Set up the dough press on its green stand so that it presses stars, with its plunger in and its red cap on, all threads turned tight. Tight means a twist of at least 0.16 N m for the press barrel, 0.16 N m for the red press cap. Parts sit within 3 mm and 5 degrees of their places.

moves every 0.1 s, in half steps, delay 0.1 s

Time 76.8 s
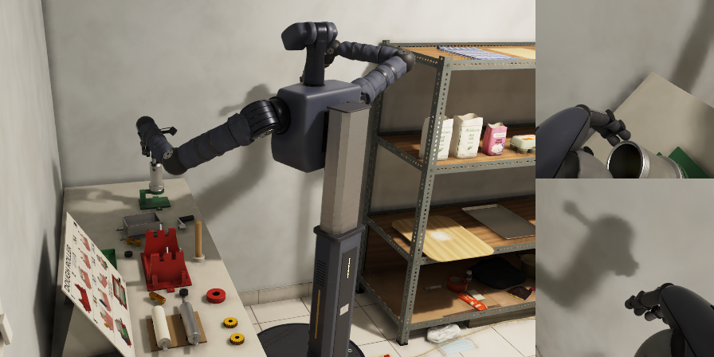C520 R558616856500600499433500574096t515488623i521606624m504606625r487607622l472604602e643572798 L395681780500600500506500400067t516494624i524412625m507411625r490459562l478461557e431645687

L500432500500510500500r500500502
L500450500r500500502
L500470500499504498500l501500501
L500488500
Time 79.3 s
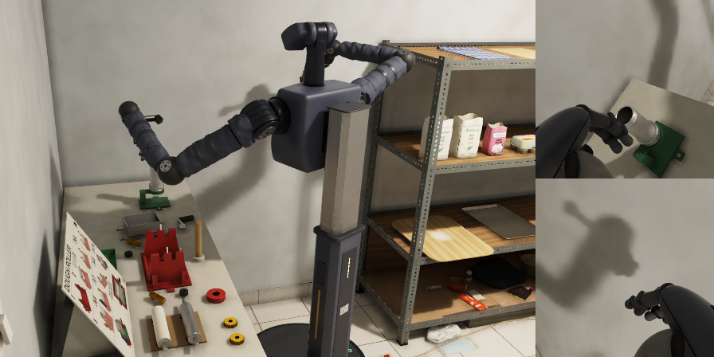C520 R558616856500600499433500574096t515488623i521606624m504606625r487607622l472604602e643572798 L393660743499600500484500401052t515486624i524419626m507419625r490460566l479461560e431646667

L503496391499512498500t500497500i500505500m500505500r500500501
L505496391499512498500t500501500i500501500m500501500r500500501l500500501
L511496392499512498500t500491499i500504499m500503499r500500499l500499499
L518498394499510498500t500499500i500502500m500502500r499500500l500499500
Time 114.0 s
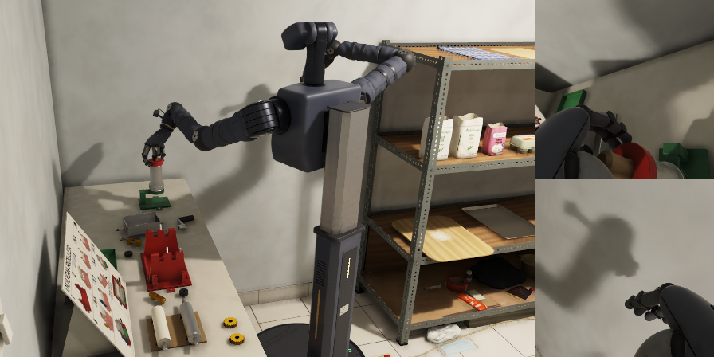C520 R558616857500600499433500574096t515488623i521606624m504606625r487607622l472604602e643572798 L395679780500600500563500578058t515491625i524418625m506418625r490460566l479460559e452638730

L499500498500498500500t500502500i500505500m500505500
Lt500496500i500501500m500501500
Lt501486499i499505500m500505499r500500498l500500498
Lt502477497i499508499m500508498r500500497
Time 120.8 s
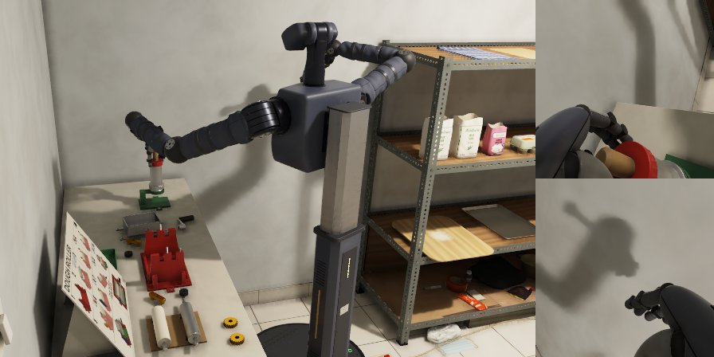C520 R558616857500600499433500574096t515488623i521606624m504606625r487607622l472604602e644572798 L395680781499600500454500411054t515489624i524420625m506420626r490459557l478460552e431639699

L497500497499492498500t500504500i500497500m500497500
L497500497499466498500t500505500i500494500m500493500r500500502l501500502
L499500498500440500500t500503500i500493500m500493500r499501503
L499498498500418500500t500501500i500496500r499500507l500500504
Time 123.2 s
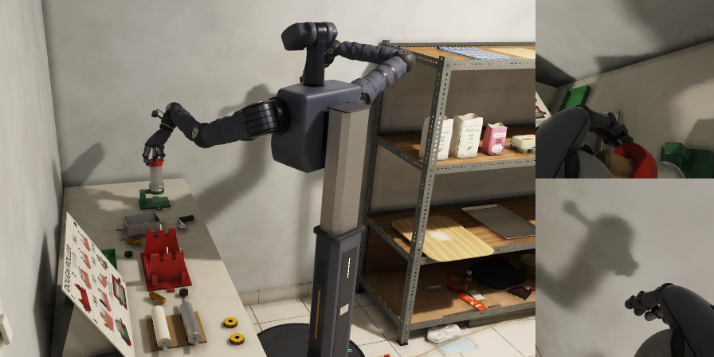C520 R558616856500600499433500574096t515488623i521606624m504606625r487607622l472604602e643572798 L395679780500600499561500579055t515491624i524422626m506421626r490460566l479461559e452635731

L501500502500534500500t502476497i499508499m500508498r500500497
L500500500500560500500t501475496i499510498m500511497l501500497e483562439
L499500498501582502500t501476496i499513498m500513497r500500497
L500500497500594500500t501476496r500500497l501499498
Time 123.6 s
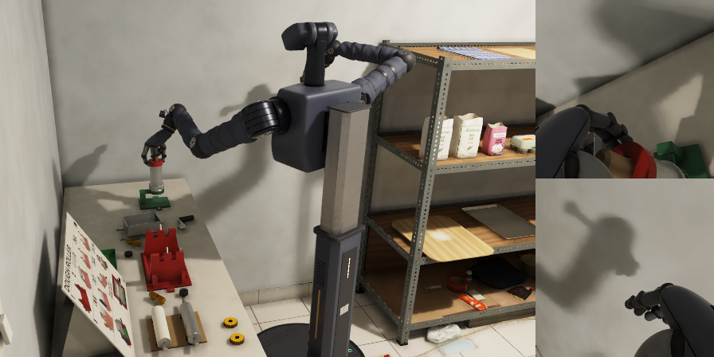C520 R558616857499600499433500574096t515488623i521606624m504606625r487607622l472604602e643572798 L395680781500600499584500555052t515487624i524421625m506420625r490460563l479461557e450643724

L500500497500598500500r500500497l500500498
L499500498500598500500r500500497l500500498
L499500498502598499500e467516410
L500500497502598499500t499476496r500499497l500499498
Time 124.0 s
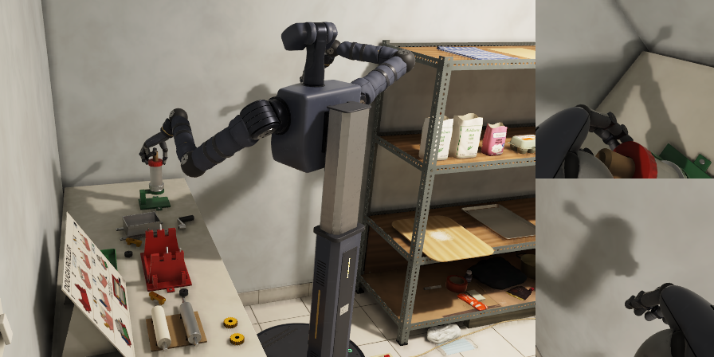C520 R558616857500600499433500574096t515488623i521606624m504606625r487607622l472604602e643572798 L395680781500600499599500485051t516488624i524422625m507421625r490460560l479460554e444654705

L499500496500598500500
L499500496500598500500
L499500496502598499500r499499499l500499498
L497500497502598499500
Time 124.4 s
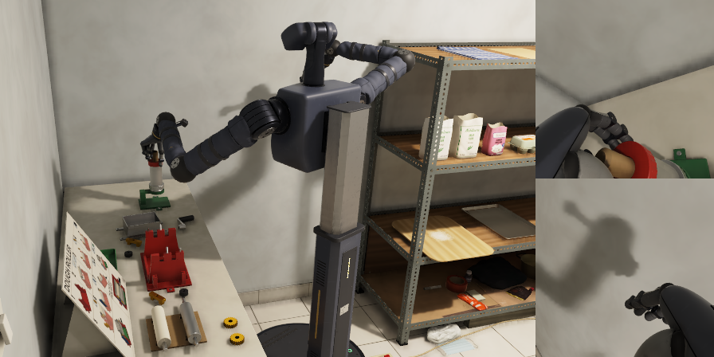C520 R558616857500600499433500574096t515488623i521606624m504606625r487607622l472604602e643572798 L395680781499600499562500422051t516487624i524422625m507421625r490459557l479459552e438653690

L496500495502598499500
L496500495502598499500r500499499
L495500497500596497500
L495500497502588499500t500488499i499506500m500507499
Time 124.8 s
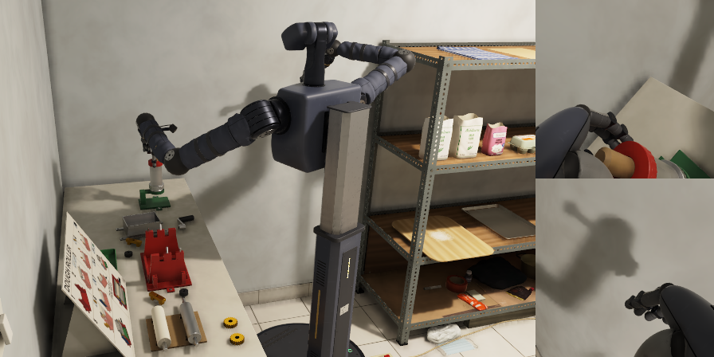C520 R558616856499600499433500574096t515488623i521606624m504606625r487607622l472604602e644572798 L396680781499600500493500400051t516487624i524421625m507420625r490458556l478459551e432646689

L495500497502570499500t499500500i500501500m500501500r500501501
L496500498500546500500t500502500i500499500m500499500
Lt499503500i500498500m500498500
L497500497499492498500t499503500i500497500m500497500
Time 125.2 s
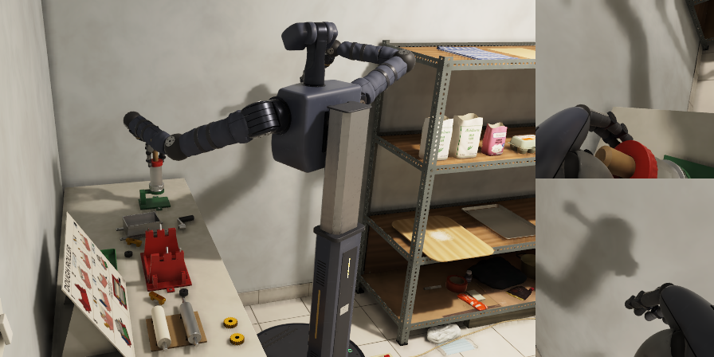C520 R558616857500600499433500574096t515488623i521606624m504606625r487607622l472604602e643572798 L395680781499600501451500413055t516489625i524419625m507419626r490459557l478459551e431637701

L497500497499468498500t499505500i500494500m500494500r500500502l500501501
L499500498500442500500i499493500r500502503l500501503
L500500500500418500500t500502500i499496500r500501505l501503504
L502500499500406500500l501501505
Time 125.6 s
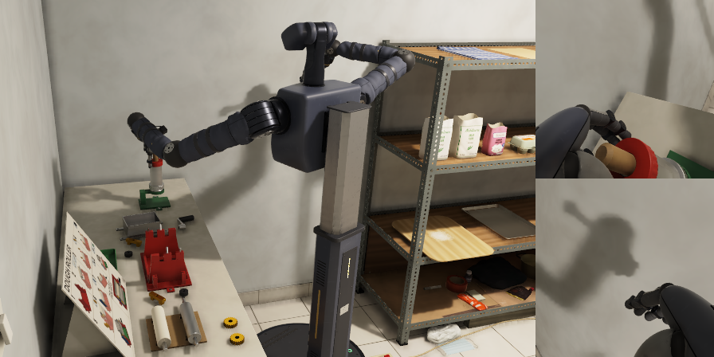C520 R558616856500600499433500574096t515488623i521606624m504606625r487607622l472604602e643572798 L395680780499600500480500402066t515494625i524412626m507413626r490460559l478460553e431641695

L503498500500402500500i500501500
L503498503500402500500r500500502l500500502
L501500502502402499500r500500502l500500502
L501500502500402500500r500500502
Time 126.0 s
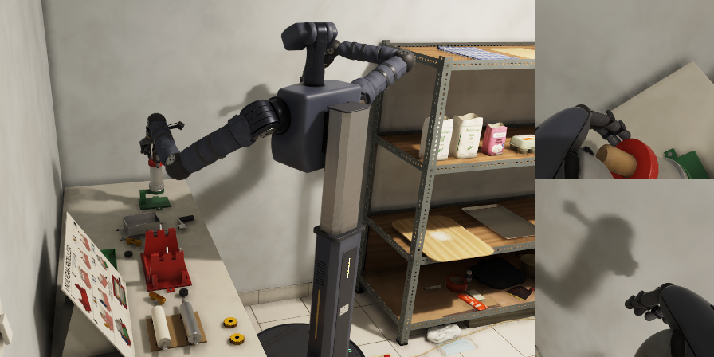C520 R558616856500600499433500574096t515488623i521606624m504606625r487607622l472604602e643572798 L395680780500600499551500414067t515494625i524412626m507412626r490460563l479461557e434649686

L501500502500402500500r500500502l500500502
L498500501500400500500
L498500501498400501500
L501500502497402500500
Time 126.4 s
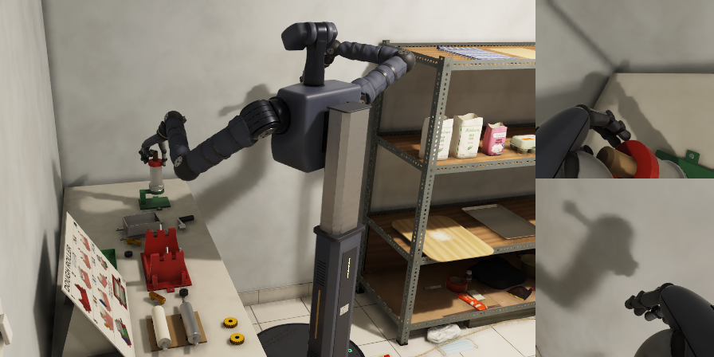C520 R558616856500600499433500574096t515488623i521606624m504606625r487607622l472604602e643572798 L395680780500600501596500471066t515494625i524413626m507412626r490460565l478461559e440654696

L501500502499402498500
L500500500499400498500
L500500500497400500500
L503500500497412500500t500495500i500504500m500505500
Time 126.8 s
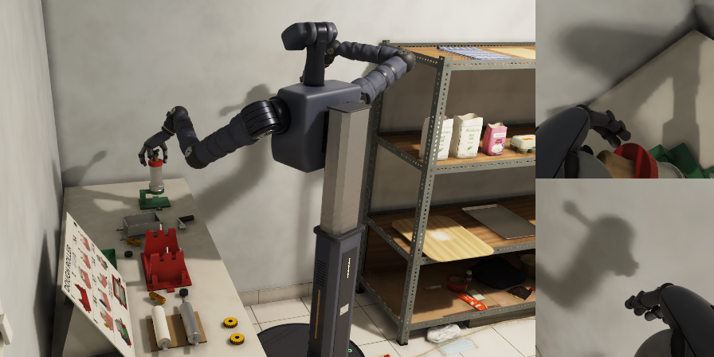C520 R558616856500600499433500574096t515488623i521606624m504606625r487607622l472604602e643572798 L394680780500600501590500544066t515494625i524413626m507412626r490460565l478461559e447650715

L503500500499430498500
L504500499499454498500i500504500m500505500
L503498497499480498500t500501500i500505500m500505500
Li500505500m500505500
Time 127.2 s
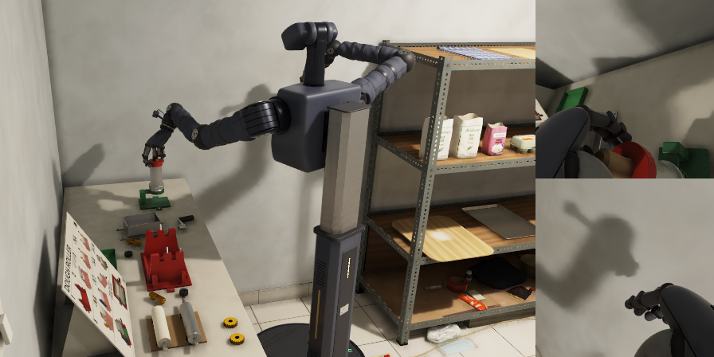C520 R558616857500600499433500574096t515488623i521606624m504606625r487607622l472604602e643572798 L395680780500600500562500579058t515490625i524417626m507418626r490460565l478461559e451636730

Li500505500m500505500
Li500505500m500502500
L500500503500512500500i500505500m500500499
L500500503500534500500t500495500i500502500m500503499
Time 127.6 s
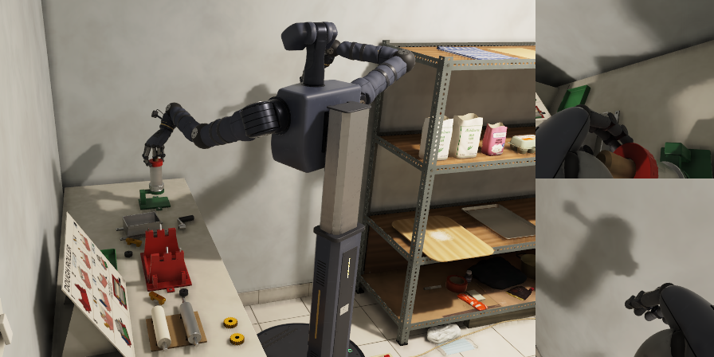C520 R558616856500600499433500574096t515488623i521606624m504606625r487607622l472604602e643572798 L395680780500600500562500578056t515492625i524422626m507421626r490460565l478461559e451636731

L501500502500560500500t501486499i499506499m500508498r500499498l501500498e483560439
L502502499500584500500t501477497i499511498m499512497r500500497
L502502499500596500500t501477497i499512498m499512497r500500497l501499497
L502500499500600500500t501476497i499514498m500513497r500500497
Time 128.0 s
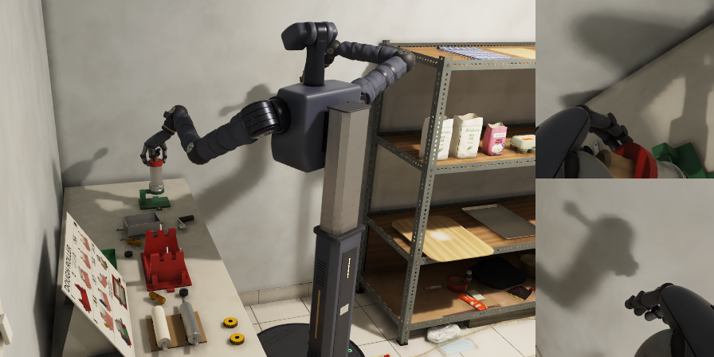C520 R558616856500600499433500574096t515488623i521606624m504606625r487607622l472604602e643572798 L395680780500600499592500538052t516489624i524422625m506422625r490460563l479461558e448647719

L502500499500600500500r500500497l501500498e466528406
L502500499502600499500t499476497m500513497r500500497l500500498
L502500499502598499500r500500497l500500498
L500500497502598499500
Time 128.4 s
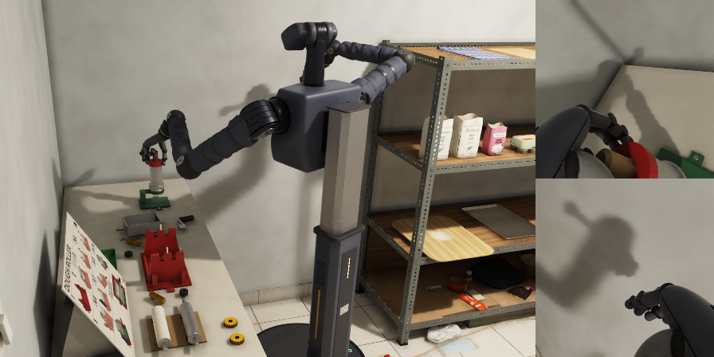C520 R558616857500600499433500574096t515488623i521606624m504606625r487607622l472604602e643572798 L395680781500600499593500464052t516489625i524422626m507422625r490460560l479460555e441654699

L500502497502600499500r500499498l500499498
L500502497500600500500
L499500496499598498500
L498500494500598497500m500514496r500499499l500499498
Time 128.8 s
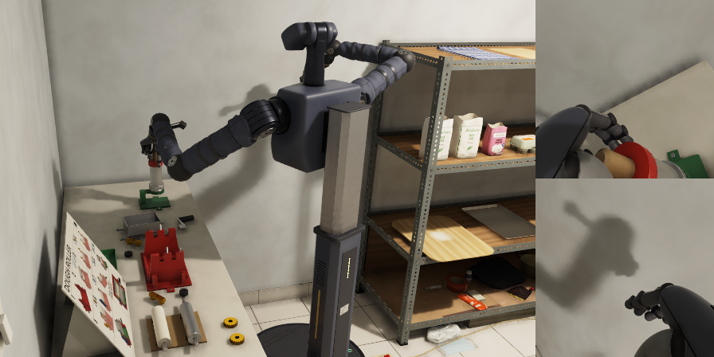C520 R558616856500600499433500574096t515488623i521606624m504606625r487607622l472604602e643572798 L395680781499600499544500410052t515488625i524422626m506422625r490459558l479459552e435651687

L496500495502588499500
L496500495502572499500
L498500494500556497500t498477496r499499499
L498500494499544498500
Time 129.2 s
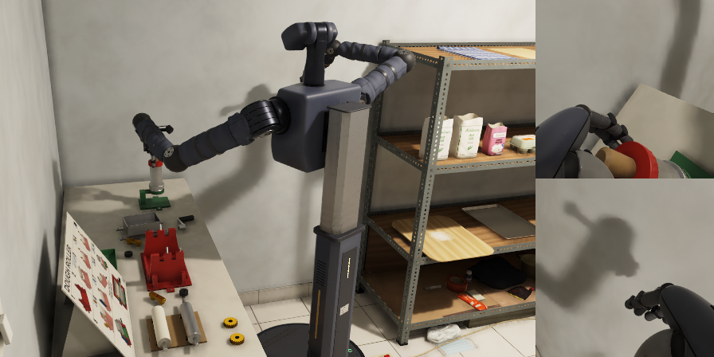C520 R558616857500600499433500574096t515488623i521606624m504606625r487607622l472604602e644572798 L395680781499600501484500401051t518488625i524422626m506422625r490458557l478459551e432644691

L499500496499530498500t495478496i499515497r499499499
L499500496499514498500
Lt493478496
L498500494500502500500
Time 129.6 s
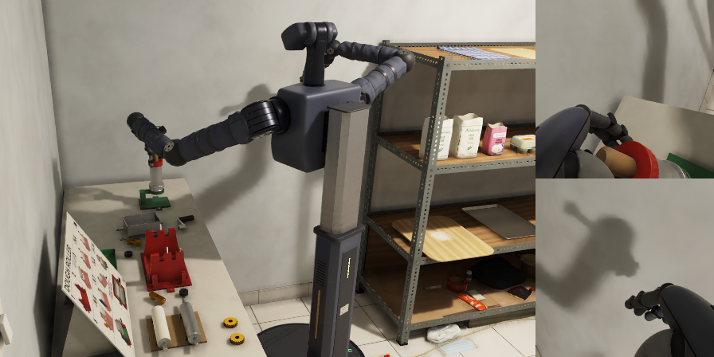C520 R558616857500600499433500574096t515488623i521606624m504606625r487607622l472604602e643572798 L395680781499600500468500405051t520488625i524422626m506423625r489458556l478458551e431641696

Lt491478496
hold
L498500494499506498500
L498500494499514498500t490478496
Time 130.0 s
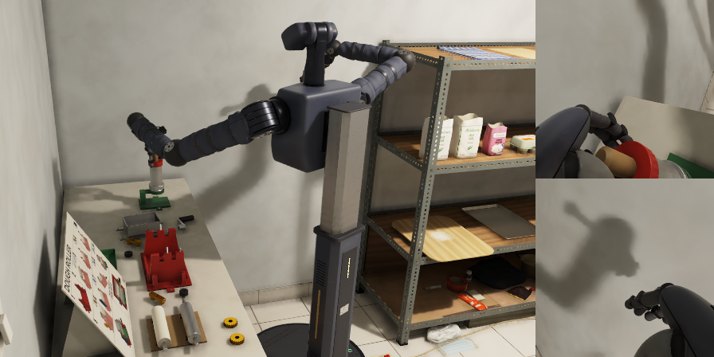C520 R558616857500600499433500574096t515488623i521606624m504606625r487607622l472604602e643572798 L395680781499600501467501406051t520488625i524421625m506423625r489458556l478458551e431641696

L498500494499520498500
L498500494499522498500t488478496
L501500494499518498500
hold
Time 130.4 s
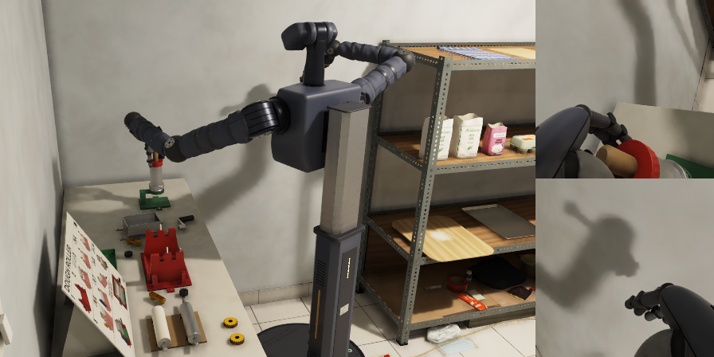C520 R558616857500600499433500574096t515488623i521606624m504606625r487607622l472604602e643572798 L395680781499600501456501410051t520488625i523421625m505423625r489458556l478458551e431638699

Lt486478495
hold
hold
L500498497500500500500
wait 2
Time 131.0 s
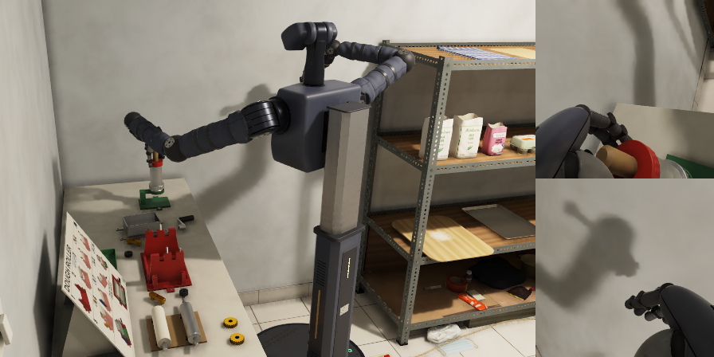C520 R558616857500600499433500574096t515488623i521606624m504606625r487607622l472604602e643572798 L395680781499600501457501410051t518489624i523422625m505424625r489458556l478458551e431638700

hold
L500500500500500500500
hold
L500498497i500514498m502511498
hold
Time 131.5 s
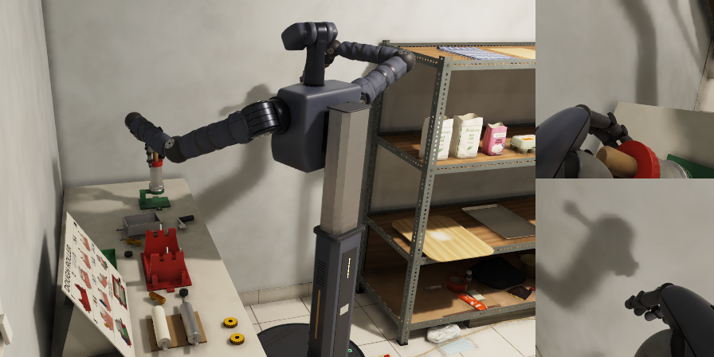C520 R558616856500600499433500574096t515488623i521606624m504606625r487607622l472604602e643572798 L395680781499600501459501409051t518489624i524422625m505424625r489458556l478458551e431639699

hold
L500500500500500500500
hold
hold
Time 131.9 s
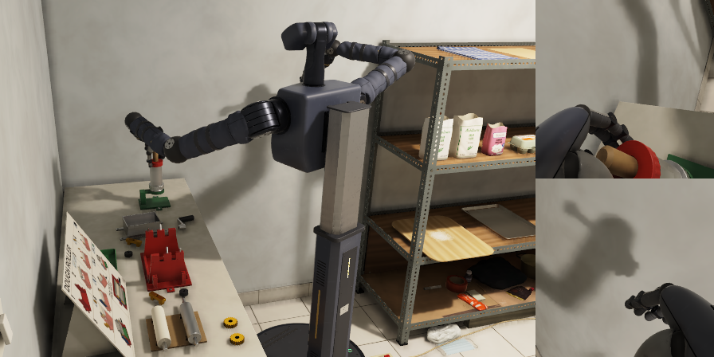C520 R558616857500600499433500574096t515488623i521606624m504606625r487607622l472604602e643572798 L395680781499600501460501408051t517489624i524422625m506424625r489458556l478458551e431639699

hold
L499500496499512498500t493486498i499508499m501507498
L499500493497516500500t499497500i500501500m500501500
L501500492497514500500t500501500i500499500m500499500
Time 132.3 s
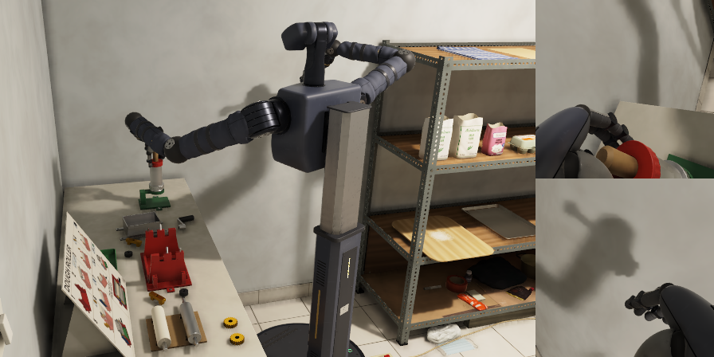C520 R558616856500600499433500574096t515488623i521606624m504606625r487607622l472604602e643572798 L395680781499600502458501409051t517489624i524422625m506424625r489458556l478458551e431638699

L502498493t499503500i500499500m500498500
L503490495499502498500t500504500i500498500m501497500
L503476495499498498500t500506500i500495500m501492500r500501501l500501501
L502454496500494500500t499509500i500487499m501485499r501503503
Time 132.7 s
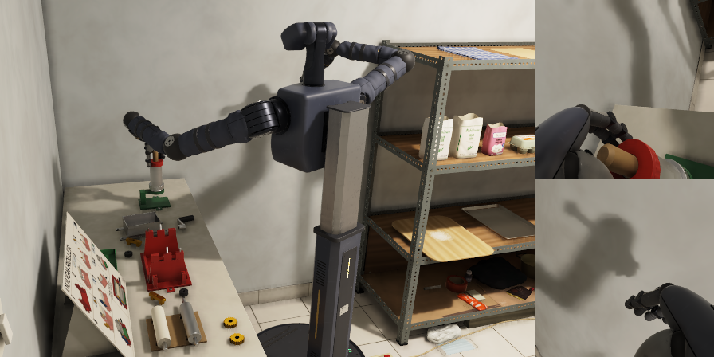C520 R558616857500600499433500574096t515488623i521606624m504606625r487607622l472604602e643572798 L395679781500600500454500411058t517492624i524418626m505420626r489458556l478458551e431637701

L502436499500490500500t498506500i499490500m501486499r500502506l500501504
L500420500500486500500t498503500i499495500m500494500r500501505
L503412495500482500500t499500500l501501506
L513424478500476500500m500502500r500500502l501500503
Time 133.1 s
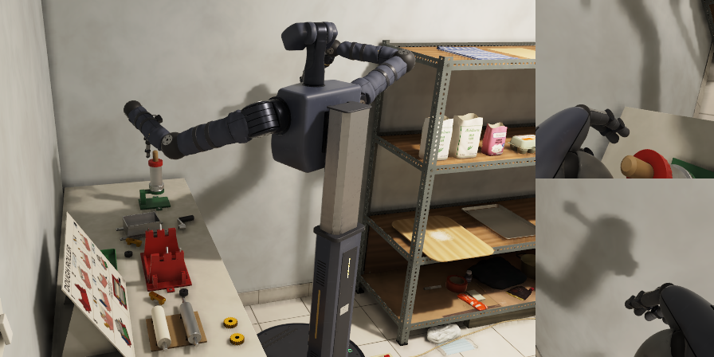C520 R558616856500600499433500574096t515488623i521606624m504606625r487607622l472604602e643572798 L395666780499600500461500408078t516499624i524407625m506405625r490460561l478460554e429634698

L528442461499472498500r500500502l500500503
L536464446499468498500m500501500r500500502l500500502
L541478443502468499500r500500502l501501502
L537486448502472499500r500500502l501500501
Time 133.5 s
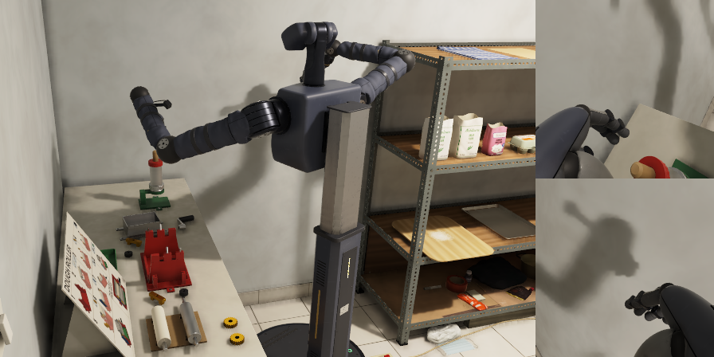C520 R558616856500600499433500574096t515488623i521606624m504606625r487607622l472604602e643572798 L400653773499600500481500402077t515499624i524407625m506407625r490460564l478460558e427636686

L532488455499476498500l501500501
L524492469499482498500
L513494481500490500500
L506498492500496500500
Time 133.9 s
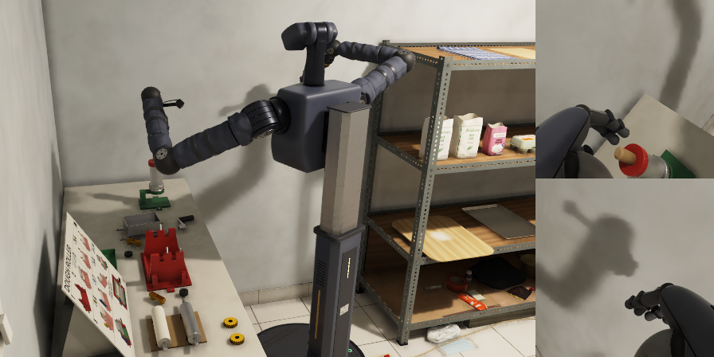C520 R558616856500600499433500574096t515488623i521606624m504606625r487607622l472604602e643572798 L407650763499600500499500400077t515499624i524408625m506408625r490460566l479461560e427640673

hold
L500500500
hold
hold
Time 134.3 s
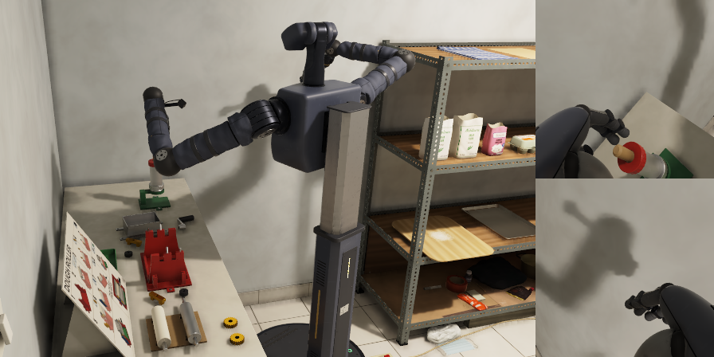C520 R558616856500600499433500574096t515488623i521606624m504606625r487607622l472604602e643572798 L408650762499600500501500400077t515499624i524408625m506408625r490460566l479461560e427640672

hold
hold
hold
hold
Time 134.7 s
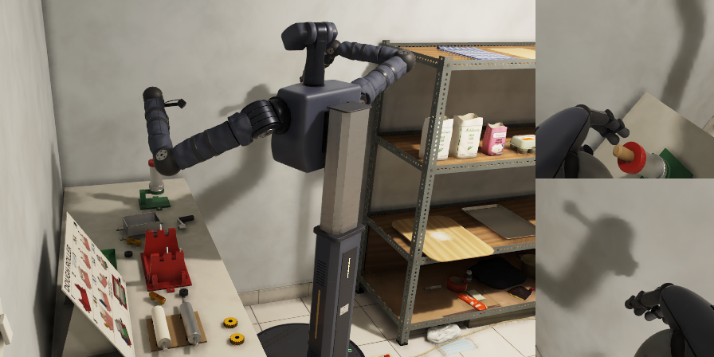C520 R558616856500600499433500574096t515488623i521606624m504606625r487607622l472604602e643572798 L408650762499600500501500400077t515499624i524408625m506408625r490460566l479461560e427640672

hold
hold
hold
hold
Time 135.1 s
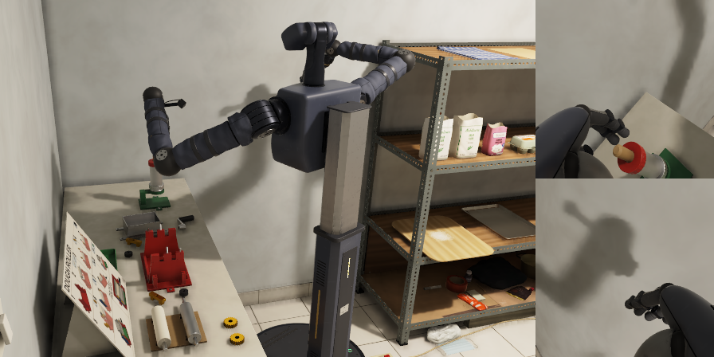C520 R558616856500600499433500574096t515488623i521606624m504606625r487607622l472604602e643572798 L408650762499600500501500400077t515499624i524408625m506408625r490460566l479461560e427640672

done
